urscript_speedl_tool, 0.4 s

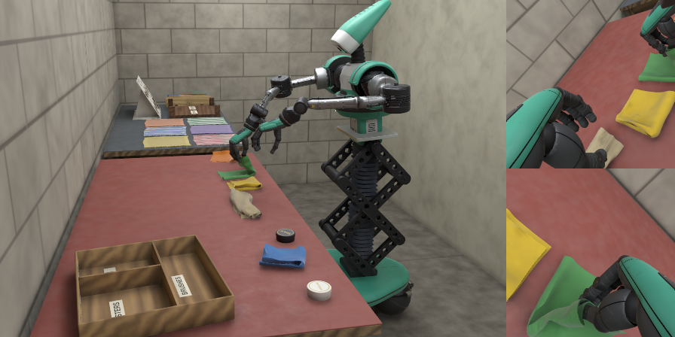R -55 568 2108, 7 100 2, -95 7 -30, 0, tips 14 38 125, 22 51 126, 4 52 126, -12 47 121, -27 49 109. L 47 456 1843, -17 98 5, 93 18 -31, 40, tips 15 -20 124, 21 -74 125, 4 -75 125, -13 -75 122, -28 -77 109. Base. Camera 641, 0 28 96, 100 0 0

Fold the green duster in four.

speedl(in_tool([0.000, 0.054, 0.036, 0.13, 0.02, 0.00]), a=5) # right
rq_move(254) # right
set_thumb([0.000, 0.000, 0.000]) # right
set_index([0.000, 0.000, 0.000]) # right
set_middle([0.000, 0.000, 0.000]) # right
set_ring([0.000, 0.000, 0.000]) # right
set_little([0.000, 0.000, 0.000]) # right
speedl(in_tool([0.000, 0.000, 0.000, 0.00, 0.00, 0.00]), a=5) # left
rq_move(150) # left
set_thumb([0.000, 0.000, 0.000]) # left
set_index([0.000, 0.000, 0.000]) # left
set_middle([0.000, 0.000, 0.000]) # left
set_ring([0.000, 0.000, 0.000]) # left
set_little([0.000, 0.000, 0.000]) # left
set_base([0.000, 0.000, 0.000])
